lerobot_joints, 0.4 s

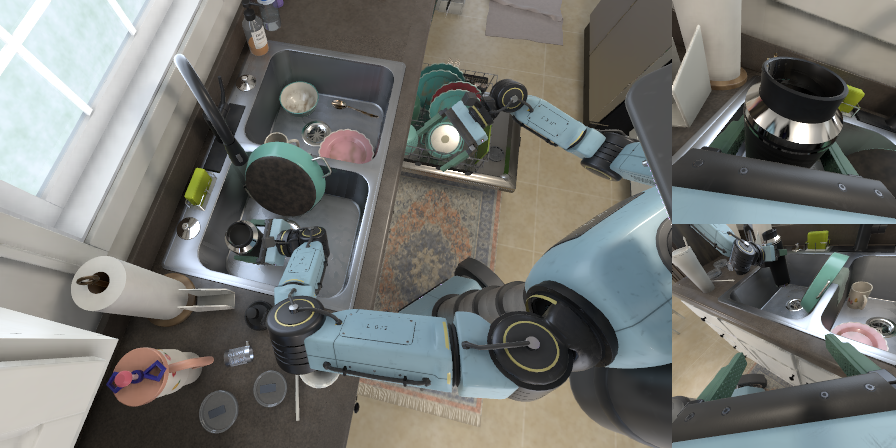R joints 28 23 -33 98 -102 69 -51, 447 -20 1034, 8 84 -53, 100 -9 0, 110. L joints 70 55 -118 87 1 -76 -44, 516 528 967, 61 72 -32, 77 -63 5, 84. Torso joints 432. Camera 161 431 1833, 29 -15 -95, -52 -85 -3
{"right_j1.pos": 27.7, "right_j2.pos": 22.9, "right_j3.pos": -32.8, "right_j4.pos": 97.9, "right_j5.pos": -101.7, "right_j6.pos": 69.1, "right_j7.pos": -50.6, "right_grip.pos": 100, "left_j1.pos": 70.3, "left_j2.pos": 55.1, "left_j3.pos": -118.4, "left_j4.pos": 86.6, "left_j5.pos": 0.8, "left_j6.pos": -76.3, "left_j7.pos": -44.0, "left_grip.pos": 76, "t1.pos": 432.4}

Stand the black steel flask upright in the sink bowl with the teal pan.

{"right_j1.pos": 27.7, "right_j2.pos": 23.0, "right_j3.pos": -32.7, "right_j4.pos": 98.0, "right_j5.pos": -101.7, "right_j6.pos": 69.1, "right_j7.pos": -50.7, "right_grip.pos": 100, "left_j1.pos": 60.8, "left_j2.pos": 46.3, "left_j3.pos": -117.9, "left_j4.pos": 70.6, "left_j5.pos": -0.3, "left_j6.pos": -71.0, "left_j7.pos": -38.9, "left_grip.pos": 68, "t1.pos": 432.4}
